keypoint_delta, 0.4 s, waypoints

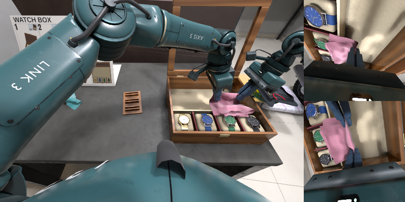R 335 358 336, -36 93 -8, 1 9 100, 3. L 246 356 334, 29 95 -9, 2 9 100, 4. Base. Head 6 49. Camera 435, 0 75 66, 100 0 0

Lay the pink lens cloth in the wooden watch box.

R500509511500501504500500513 L501508510500500514499502505 E500500
